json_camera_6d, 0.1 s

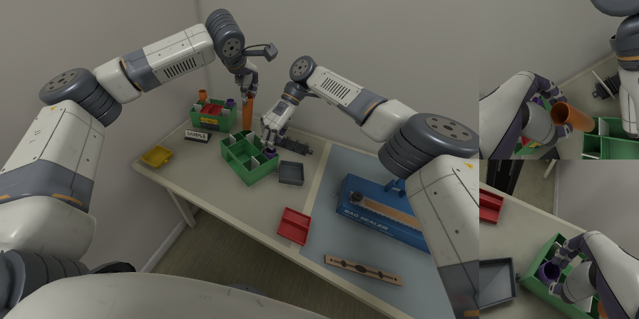R 119 -56 581, 0 66 75, -76 49 -43, 26, tips 15 26 124, 24 67 125, 6 68 125, -10 40 66, -22 39 60. L 28 -208 577, 2 66 75, -41 69 -59, 31, tips 15 -22 124, 24 -68 125, 7 -69 125, -10 -43 56, -22 -42 51. Base. Head 14 49. Camera 537, 0 -66 -75
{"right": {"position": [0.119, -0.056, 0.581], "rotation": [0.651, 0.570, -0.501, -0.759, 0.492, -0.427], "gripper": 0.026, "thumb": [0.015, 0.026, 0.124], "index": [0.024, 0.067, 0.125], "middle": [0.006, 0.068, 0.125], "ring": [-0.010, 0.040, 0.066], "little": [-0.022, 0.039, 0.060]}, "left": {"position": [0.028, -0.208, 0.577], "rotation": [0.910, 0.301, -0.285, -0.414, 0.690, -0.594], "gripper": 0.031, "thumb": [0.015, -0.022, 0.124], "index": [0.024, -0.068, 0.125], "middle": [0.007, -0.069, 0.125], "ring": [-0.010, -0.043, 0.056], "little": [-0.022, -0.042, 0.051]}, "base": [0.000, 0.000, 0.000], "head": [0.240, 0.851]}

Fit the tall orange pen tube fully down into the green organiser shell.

{"right": {"position": [0.119, -0.056, 0.582], "rotation": [0.651, 0.570, -0.501, -0.759, 0.492, -0.427], "gripper": 0.026, "thumb": [0.015, 0.026, 0.124], "index": [0.024, 0.067, 0.125], "middle": [0.006, 0.067, 0.125], "ring": [-0.010, 0.040, 0.067], "little": [-0.021, 0.039, 0.060]}, "left": {"position": [0.028, -0.198, 0.586], "rotation": [0.907, 0.302, -0.293, -0.421, 0.684, -0.596], "gripper": 0.016, "thumb": [0.017, -0.045, 0.118], "index": [0.023, -0.056, 0.122], "middle": [0.006, -0.057, 0.121], "ring": [-0.010, -0.043, 0.056], "little": [-0.021, -0.041, 0.052]}, "base": [0.000, 0.000, 0.000], "head": [0.238, 0.851]}
